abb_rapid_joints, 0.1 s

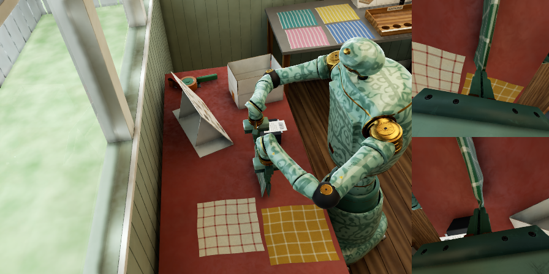R joints 78 22 -70 97 119 -130 26, 486 -80 128, 0 0 -100, 100 0 0, 2. L joints 84 36 -78 103 119 -117 15, 482 151 126, -1 -1 -100, -100 0 1, 2. Torso joints 297. Base. Camera 696 1115 1353, 1 -72 -70, -99 9 -11
T_ROB_R: MoveAbsJ [78.3,22.2,-70.2,96.9,118.9,-129.7,26.3], vmax, fine, tool0;
T_ROB_R: g_MoveTo 2.1;
T_ROB_L: MoveAbsJ [83.7,36.0,-77.7,103.1,118.7,-117.4,14.6], vmax, fine, tool0;
T_ROB_L: g_MoveTo 1.9;
Set_torso [297.0];
Set_base [0.0,0.0,0.0];

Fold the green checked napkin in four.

T_ROB_R: MoveAbsJ [79.2,21.9,-70.1,95.7,119.6,-130.0,25.7], vmax, fine, tool0;
T_ROB_R: g_MoveTo 0.0;
T_ROB_L: MoveAbsJ [84.6,35.7,-77.6,102.0,119.6,-118.0,14.1], vmax, fine, tool0;
T_ROB_L: g_MoveTo 0.0;
Set_base [0.0,0.1,0.0];
